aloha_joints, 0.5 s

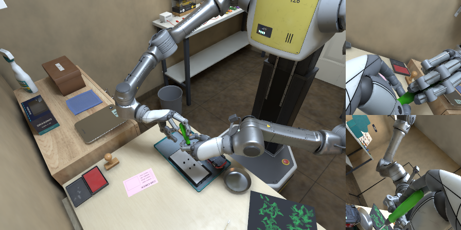R joints 57 30 -49 59 140 -84 -112, 620 -17 173, -11 71 -70, -57 53 63, 48, tips 14 24 134, 25 89 136, 7 89 136, -11 43 71. L joints 19 29 -41 108 33 -29 76, 608 5 156, 1 -91 -42, -100 0 -2, 5, tips 17 -35 122, 19 -64 123, 7 -48 68, -11 -46 60. Torso joints 768. Base. Camera 919 392 777, -40 -59 -70, -77 63 -8
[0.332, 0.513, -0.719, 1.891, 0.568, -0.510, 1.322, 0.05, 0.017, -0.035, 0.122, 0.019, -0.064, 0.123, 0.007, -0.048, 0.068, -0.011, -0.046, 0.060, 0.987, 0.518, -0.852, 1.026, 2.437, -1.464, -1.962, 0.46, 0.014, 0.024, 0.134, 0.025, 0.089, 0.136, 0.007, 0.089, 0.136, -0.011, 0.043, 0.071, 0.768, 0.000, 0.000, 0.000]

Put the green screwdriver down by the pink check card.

[0.330, 0.513, -0.719, 1.892, 0.567, -0.510, 1.322, 0.00, 0.017, -0.046, 0.119, 0.021, -0.053, 0.118, 0.007, -0.048, 0.068, -0.011, -0.046, 0.060, 0.986, 0.553, -0.843, 1.085, 2.448, -1.451, -1.927, 0.46, 0.015, 0.025, 0.133, 0.025, 0.088, 0.136, 0.006, 0.089, 0.136, -0.011, 0.043, 0.071, 0.768, 0.000, 0.000, 0.000]
